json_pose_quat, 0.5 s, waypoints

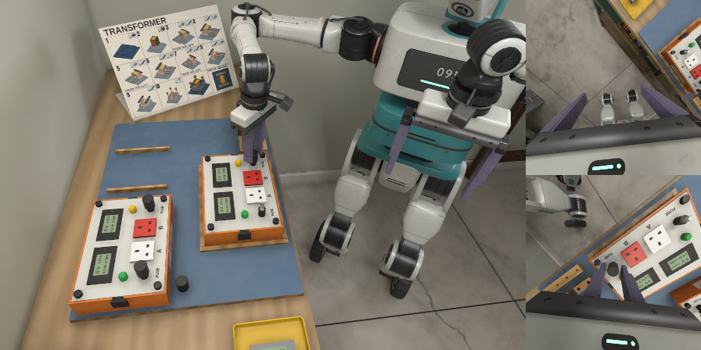R 355 -388 106, 0 0 -100, 98 -17 0, 34. L 440 22 293, 0 0 -100, 0 -100 0, 128. Base. Camera 1001 -63 771, -63 -29 -72, -45 89 4
{"right": {"position": [0.355, -0.388, 0.106], "rotation": [0.001, -0.766, -0.643, 0.001], "gripper": 0.034}, "left": {"position": [0.440, 0.022, 0.293], "rotation": [0.000, 1.000, 0.001, 0.001], "gripper": 0.128}, "base": [0.000, 0.000, 0.000]}

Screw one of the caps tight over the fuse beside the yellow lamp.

{"right": {"position": [0.355, -0.389, 0.106], "rotation": [0.001, -0.778, -0.628, 0.002], "gripper": 0.013}}
